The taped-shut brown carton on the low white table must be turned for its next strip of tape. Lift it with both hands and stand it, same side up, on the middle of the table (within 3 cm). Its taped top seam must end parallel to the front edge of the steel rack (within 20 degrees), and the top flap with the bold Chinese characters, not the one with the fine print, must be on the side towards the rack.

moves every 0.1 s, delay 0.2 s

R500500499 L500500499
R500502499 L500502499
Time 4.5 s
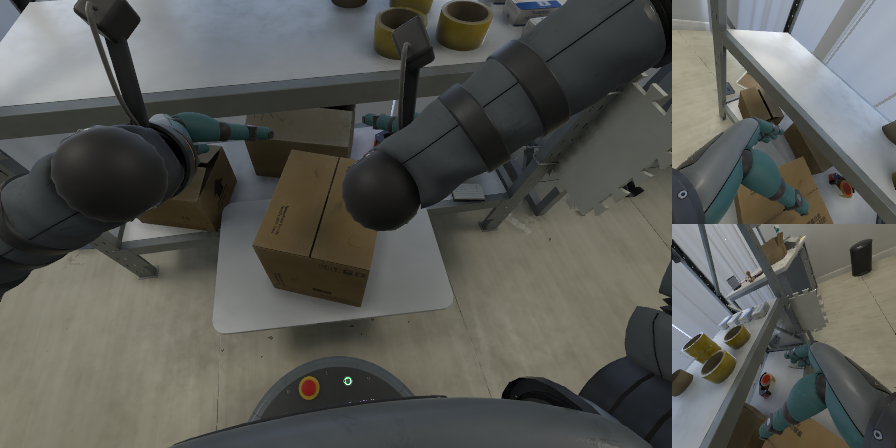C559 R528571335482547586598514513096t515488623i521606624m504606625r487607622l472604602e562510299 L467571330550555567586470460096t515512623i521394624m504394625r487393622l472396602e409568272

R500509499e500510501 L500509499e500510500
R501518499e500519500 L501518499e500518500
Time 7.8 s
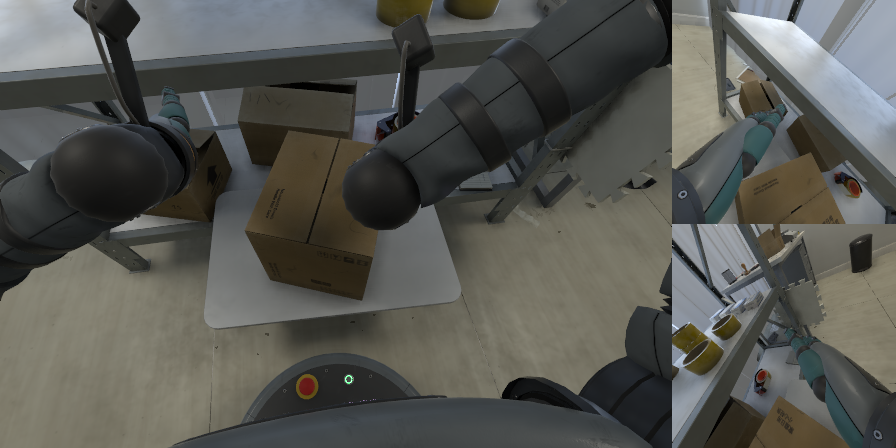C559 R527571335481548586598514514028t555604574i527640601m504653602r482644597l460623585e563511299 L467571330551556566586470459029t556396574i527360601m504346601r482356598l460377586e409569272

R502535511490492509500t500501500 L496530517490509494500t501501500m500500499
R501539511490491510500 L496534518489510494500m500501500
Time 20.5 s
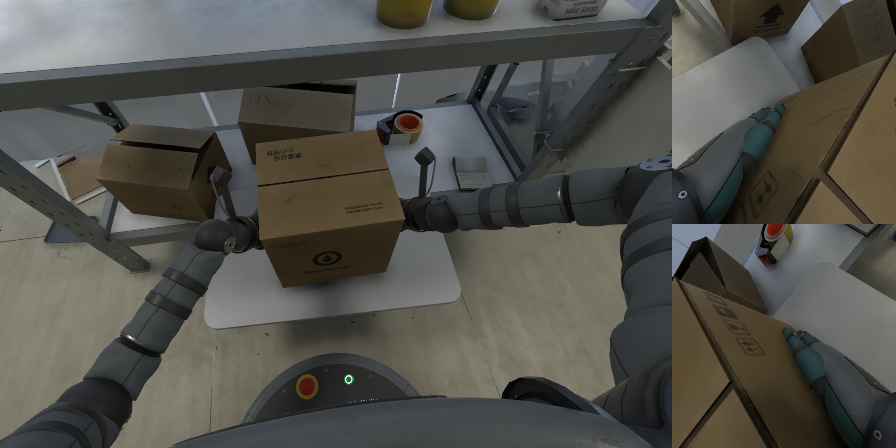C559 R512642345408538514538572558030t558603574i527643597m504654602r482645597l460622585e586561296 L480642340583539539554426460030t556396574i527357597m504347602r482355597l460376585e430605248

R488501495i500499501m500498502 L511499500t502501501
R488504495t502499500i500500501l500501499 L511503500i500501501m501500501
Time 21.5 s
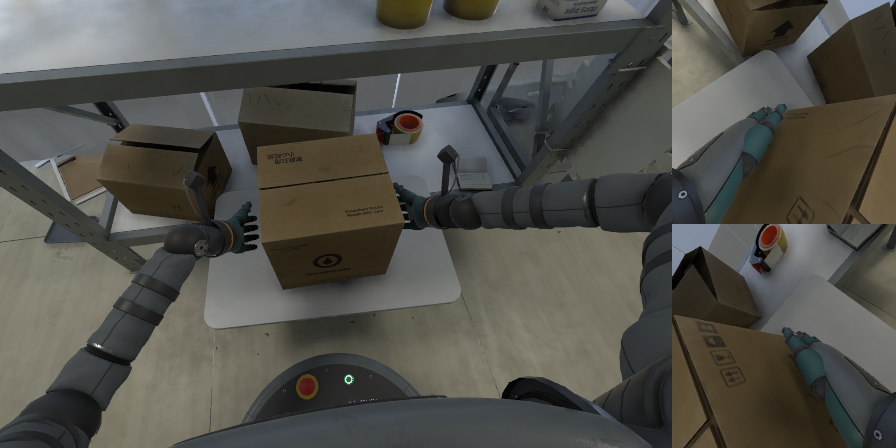C559 R528641347408538513538572559030t557603575i527643597m505654602r483644598l460623585e593558291 L465641337584539537553426459030t557397575i527357597m505347602r482356598l460376585e420601243

R523490497 L479489490t499499500e482489491
R511494498 L490494495
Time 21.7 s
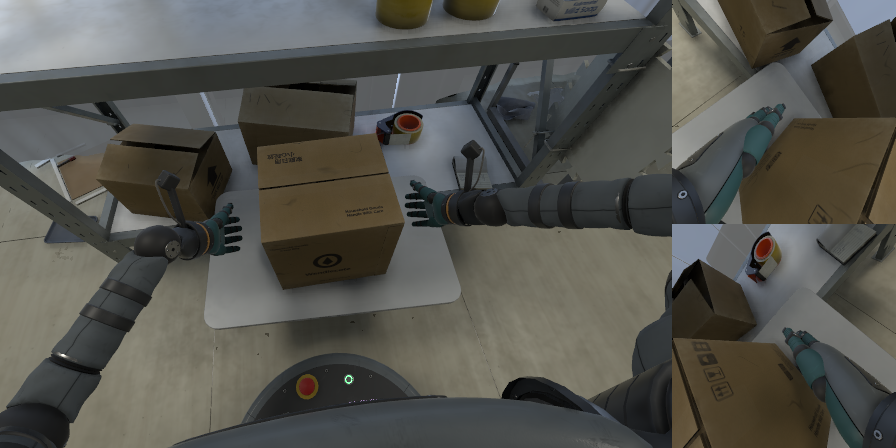C559 R536638346408538513538572559030t556604575i527643597m505654602r483645598l460623585e597555287 L458638334584540537553426459030t556396575i527356597m505347602r482356598l460376585e415598240

hold
Rt501500500
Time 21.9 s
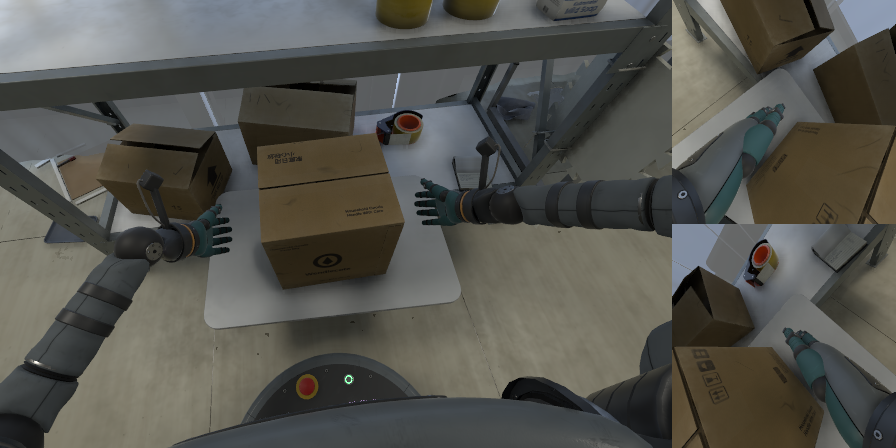C559 R539637346408538513538572559030t556604575i527643597m505654602r483645598l460623585e599554286 L455636333584540537553426459030t556396574i527356597m505347602r482356598l460376585e412596239

hold
Rt499500500
Rt497501500
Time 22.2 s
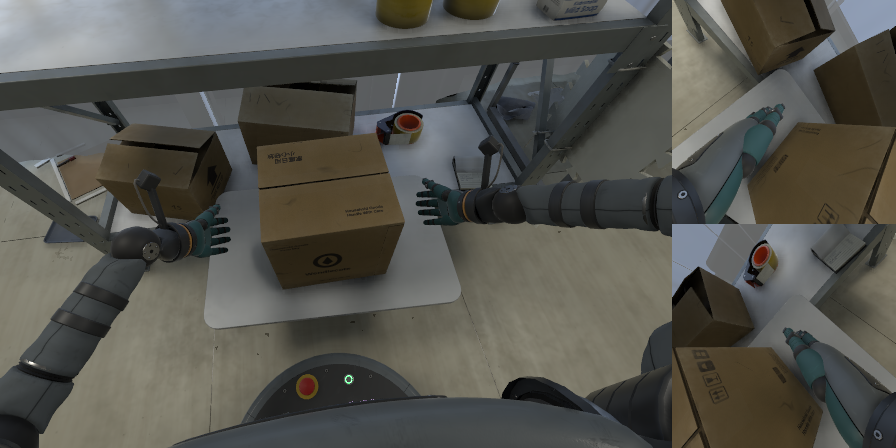C559 R539636346408538512538572559030t557603574i527643597m505654602r483645598l460623585e599554286 L455636333584540537553426458030t556396574i527356597m505347602r482356598l460376585e412596239

hold
Rt499501500
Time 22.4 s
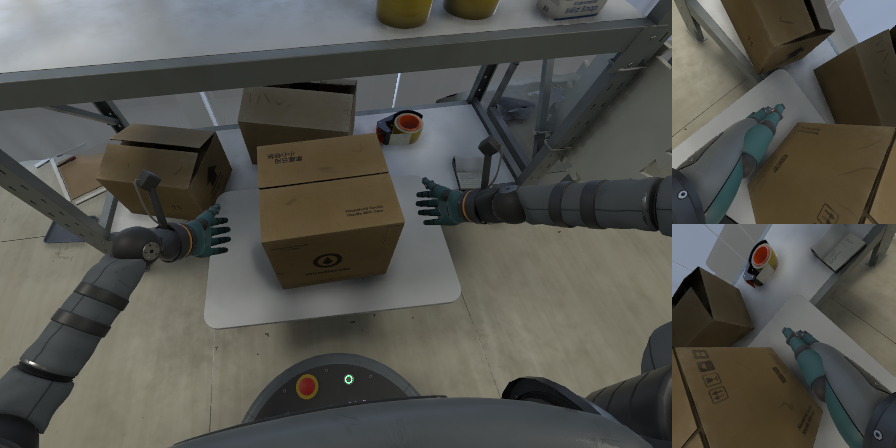C559 R539637346408538512538572559030t556604574i527643597m505654602r483645598l460623585e599554286 L455636333584540537553426458030t556396574i527356597m505347602r482356598l460376585e412596239

Rt501500500
hold
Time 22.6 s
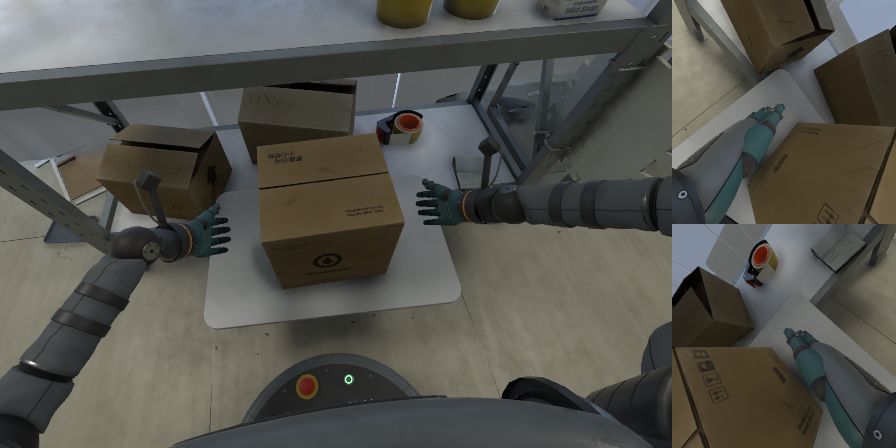C559 R539637346408538512538572559029t555604574i527643597m505654602r483645598l460623585e599554286 L455636333584540537553426458030t556396574i527356597m505347602r482356598l460376585e412596239

Rt501500500
Rt502499500
Rt499500500
hold
Rt499500500
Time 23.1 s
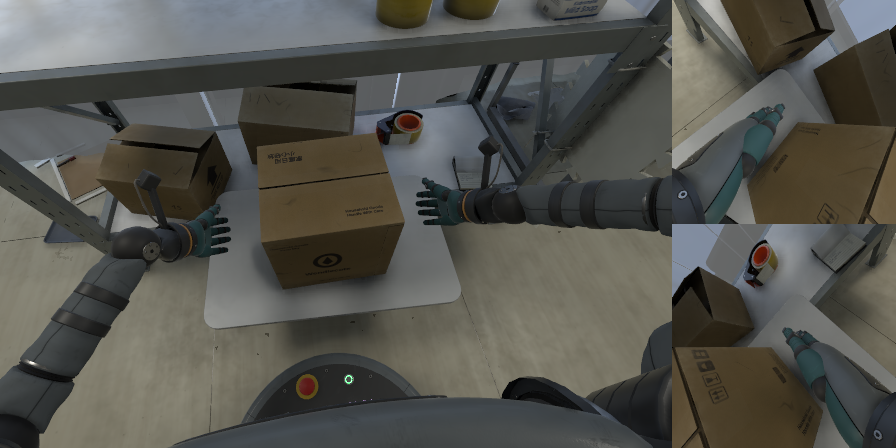C559 R538637346408538512538572559030t556604574i527643597m505654602r483645598l460623585e599554286 L455636333584539537553426458030t556396574i527356597m505347602r482356598l460376585e412596239

hold
Rt501500500
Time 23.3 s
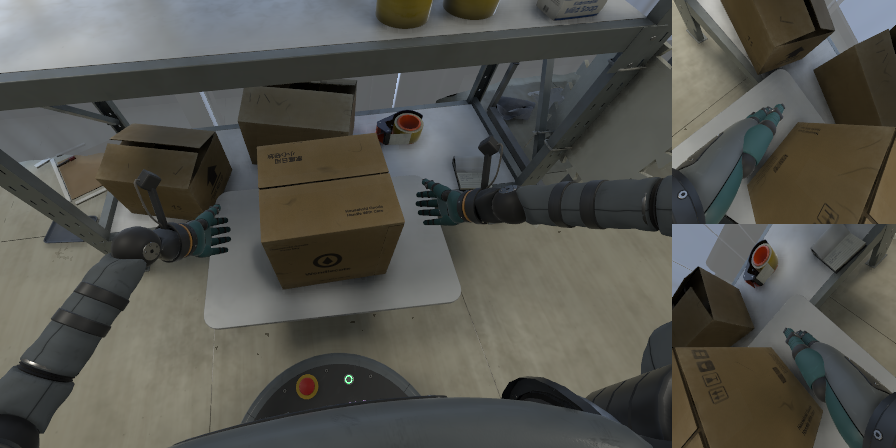C559 R538637346408538512538572559030t555604574i527643597m505654602r483645598l460623585e599554286 L455636333584539537553426458030t556396574i527356597m505347602r482356598l460376585e412596239

hold
hold
hold
Rt501500500
hold
Rt499500500
Rt497501500
hold
Rt499501500
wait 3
Rt500500501
hold
Rt499500500
done
